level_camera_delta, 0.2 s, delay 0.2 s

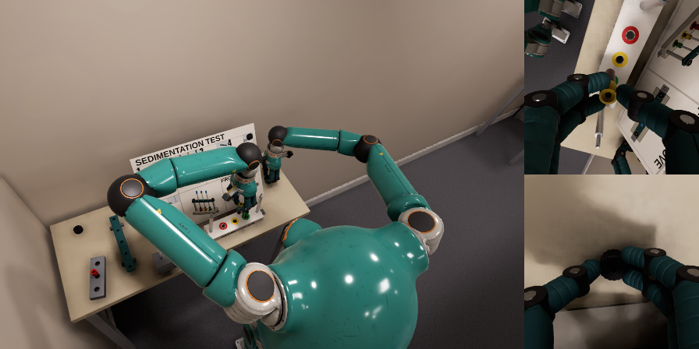R 169 1018 770, 0 100 0, 42 0 -91, 17, tips 0 -17 145, 12 16 146, -12 17 147. L 53 865 536, 0 100 0, -75 0 66, 6, tips 0 12 145, 12 -9 146, -12 -13 146. Base. Camera 1888, 11 79 60, 99 -14 0

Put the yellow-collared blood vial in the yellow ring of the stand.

R499500500500500500485t500509497i500493497m500493497 L502576500501506500494t500492497i500505498m500509497 B500500500
